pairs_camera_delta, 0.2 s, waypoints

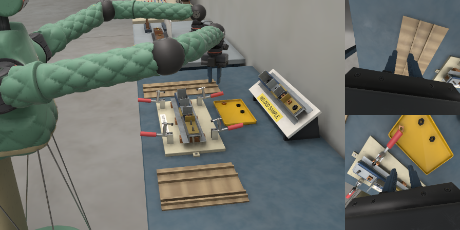R 187 -156 1683, 4 90 43, 90 16 -41, 29. L 139 -340 2041, 4 90 42, 11 42 -90, 26. Base. Camera 748, -4 -90 -43

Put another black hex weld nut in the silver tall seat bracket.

R: position x=+51 y=+3 z=-9 rotation rx=+0.3 ry=+8.0 rz=+3.7 | L: position x=+0 y=+0 z=+0 rotation rx=-0.1 ry=+0.0 rz=+0.0 | base forward=+0 left=+0 turn_left=+0.0
